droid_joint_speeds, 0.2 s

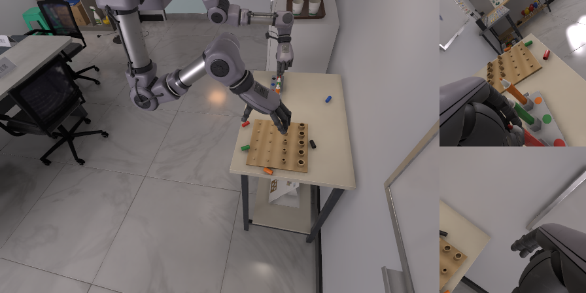R joints -11 4 136 2 -88 3, 380 -280 357, 0 0 -100, 100 0 0, 96, tips 15 -12 123, 26 105 124, 5 106 125, -16 106 122, -40 102 103. L joints 5 19 79 56 -83 -90, 400 309 130, 1 1 -100, -14 99 1, 0, tips 17 -40 123, 22 -61 126, 5 -49 122, -11 -40 60, -27 -38 55. Torso joints 668. Base. Camera 414 -779 849, -22 60 -77, 97 23 -10

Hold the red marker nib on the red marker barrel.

[0.00, 0.00, 0.00, 0.00, 0.00, 0.00, 0.00, 0.000, 0.000, 0.000, 0.000, 0.000, 0.000, 0.000, 0.000, 0.000, 0.000, 0.000, 0.000, 0.000, 0.000, 0.000, 0.70, -0.30, -0.88, -0.66, -1.10, -1.85, 1.00, 0.000, 0.000, 0.000, 0.000, 0.000, 0.000, 0.000, -0.004, 0.006, 0.000, -0.003, -0.008, 0.000, -0.003, -0.007, 0.000, 0.000, 0.000, 0.00]
